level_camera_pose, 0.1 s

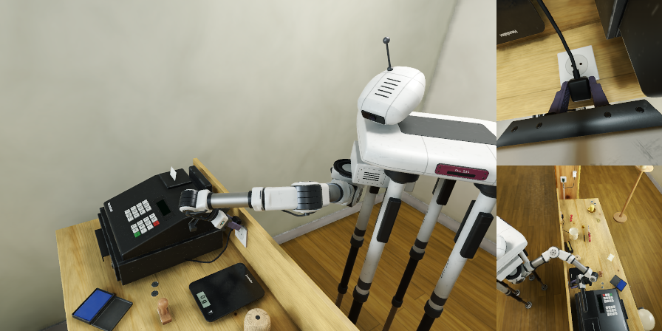R -19 760 913, 63 68 37, -52 1 86, 36. Camera 925, 2 49 87, 100 -4 0
R495690478563568537448501586036

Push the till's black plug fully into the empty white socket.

R495692478562569537448501586034
